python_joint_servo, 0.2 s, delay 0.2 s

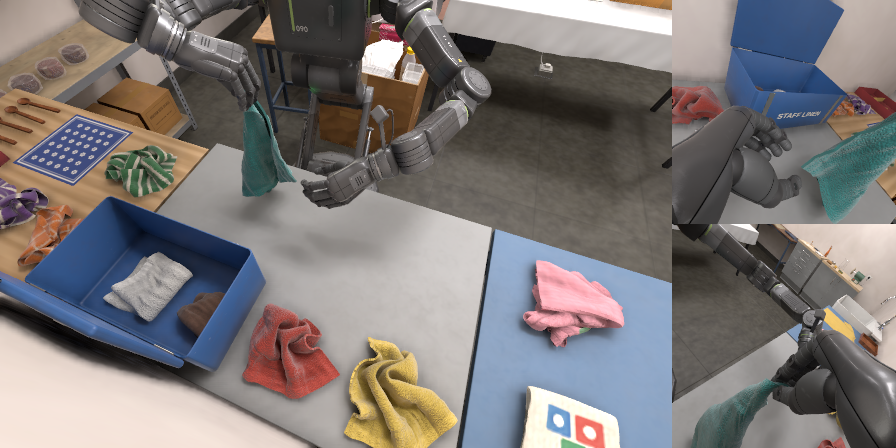R joints 102 7 -60 38 118 -102 -58, 537 -8 1142, -16 14 -98, -24 95 18, 0, tips 13 41 125, 21 52 126, 4 52 126, -13 48 121, -28 49 110. L joints 65 44 -54 77 118 -53 13, 575 128 979, -29 -81 -50, -94 33 0, 32, tips 15 -24 124, 21 -70 125, 4 -71 125, -12 -71 122, -28 -73 109. Torso joints 260. Base. Camera 1020 290 1514, -53 -13 -84, -23 97 0
right.servo_j([1.778, 0.126, -1.050, 0.659, 2.066, -1.780, -1.013])
right.gripper.move(0.000)
right.move_thumb(0.013, 0.041, 0.125)
right.move_index(0.021, 0.052, 0.126)
right.move_middle(0.004, 0.052, 0.126)
right.move_ring(-0.013, 0.048, 0.121)
right.move_little(-0.028, 0.049, 0.110)
left.servo_j([1.133, 0.759, -0.945, 1.342, 2.054, -0.933, 0.226])
left.gripper.move(0.032)
left.move_thumb(0.015, -0.024, 0.124)
left.move_index(0.021, -0.070, 0.125)
left.move_middle(0.004, -0.071, 0.125)
left.move_ring(-0.012, -0.071, 0.122)
left.move_little(-0.028, -0.073, 0.109)
torso.move(0.260)
base.move(0.000, 0.000, 0.000)

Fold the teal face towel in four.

right.move_thumb(0.017, 0.060, 0.118)
right.move_index(0.020, 0.038, 0.120)
right.move_middle(0.005, 0.046, 0.123)
right.move_ring(-0.013, 0.047, 0.121)
left.servo_j([1.162, 0.666, -0.956, 1.266, 2.052, -1.017, 0.152])
left.gripper.move(0.027)
left.move_thumb(0.015, -0.026, 0.124)
left.move_index(0.021, -0.068, 0.125)
left.move_middle(0.004, -0.070, 0.125)
left.move_ring(-0.012, -0.069, 0.122)
left.move_little(-0.028, -0.072, 0.109)
